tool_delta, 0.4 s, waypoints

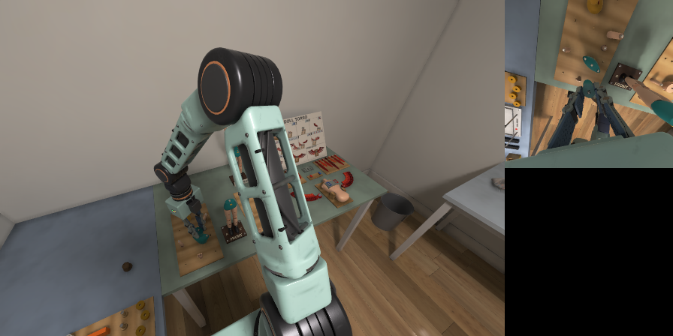R -199 616 381, 9 99 -6, 51 0 86, 24. Base. Camera 766, 0 64 77, 100 0 0

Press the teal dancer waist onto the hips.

R461565434491500438476 B500500500
